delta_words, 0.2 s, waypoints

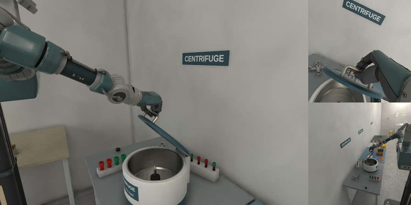R -11 218 679, 17 88 44, 80 -38 46, 0, tips 16 39 124, 23 55 126, 6 50 124, -10 43 56, -22 42 51. Base. Camera 605, -1 25 97, 100 3 0

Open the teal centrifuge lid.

R right 12 up 10 away 4 tipnear 1 tipleft 1t500519492i498485494m500496498r500500500l500500500 B500500500
